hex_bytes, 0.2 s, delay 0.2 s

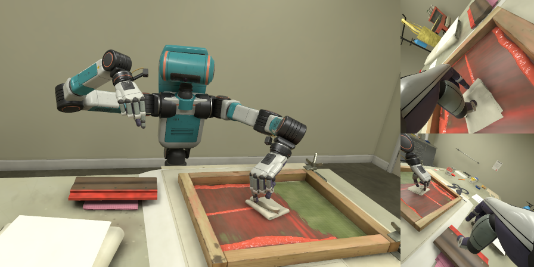R -156 297 874, 25 96 -11, 40 -21 -89, 21, tips 15 20 122, 15 75 123, 6 36 87, -9 31 78, -18 33 70. L 234 463 781, 14 98 -15, 85 -4 53, 14, tips 15 -24 122, 15 -71 123, 6 -36 86, -9 -32 79, -18 -32 70. Camera 504, 3 34 94, 100 -10 0

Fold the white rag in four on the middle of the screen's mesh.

7FD807803800800800C708008008008008008008008008008008008008008008008057FC802800800800D97800800800800800800800800800800800800800800800
